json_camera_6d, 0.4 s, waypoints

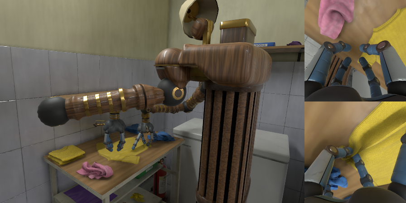R -53 331 1410, -1 98 21, -81 -13 57, 4, tips 0 -21 179, 146 0 158, 0 3 180, -146 0 157. L -225 275 1078, -2 99 17, -81 -12 58, 40, tips 0 30 178, 30 0 179, 0 -30 179, -29 0 179. Base. Camera 592, 3 -98 -17
{"right": {"position": [-0.053, 0.331, 1.410], "rotation": [-0.584, 0.162, -0.795, -0.811, -0.130, 0.570], "gripper": 0.004, "thumb": [0.000, -0.021, 0.179], "index": [0.146, 0.000, 0.158], "middle": [0.000, 0.003, 0.180], "ring": [-0.146, 0.000, 0.157]}, "left": {"position": [-0.225, 0.275, 1.078], "rotation": [-0.588, 0.126, -0.799, -0.809, -0.117, 0.576], "gripper": 0.040, "thumb": [0.000, 0.030, 0.178], "index": [0.030, 0.000, 0.179], "middle": [0.000, -0.030, 0.179], "ring": [-0.029, 0.000, 0.179]}, "base": [0.000, 0.000, 0.000]}

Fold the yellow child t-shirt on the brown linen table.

{"right": {"position": [-0.052, 0.333, 1.410], "rotation": [-0.584, 0.162, -0.795, -0.812, -0.126, 0.570], "gripper": 0.000, "thumb": [0.000, -0.012, 0.175], "index": [0.135, 0.000, 0.166], "middle": [0.000, -0.006, 0.173], "ring": [-0.136, 0.000, 0.166]}, "left": {"position": [-0.225, 0.275, 1.079], "rotation": [-0.588, 0.126, -0.799, -0.809, -0.117, 0.576], "gripper": 0.040, "thumb": [0.000, 0.030, 0.178], "index": [0.030, 0.000, 0.179], "middle": [0.000, -0.030, 0.179], "ring": [-0.029, 0.000, 0.179]}, "base": [0.000, 0.000, 0.000]}
